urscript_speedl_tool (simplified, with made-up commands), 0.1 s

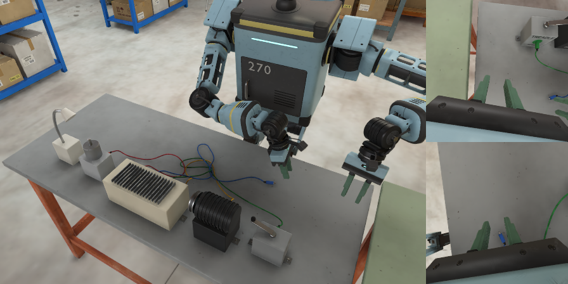R 257 816 769, 32 94 -13, -41 1 -91, 32. L 407 738 594, -26 91 -32, -77 1 64, 32. Base. Camera 911, -1 66 75, 100 1 0

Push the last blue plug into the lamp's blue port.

right: speedl(in_tool([0.000, 0.000, 0.000, 0.00, 0.00, 0.00]), a=5)
right: rq_move(182)
left: speedl(in_tool([0.000, 0.000, 0.000, 0.00, 0.00, 0.00]), a=5)
left: rq_move(182)
set_base([0.002, -0.141, 0.00])
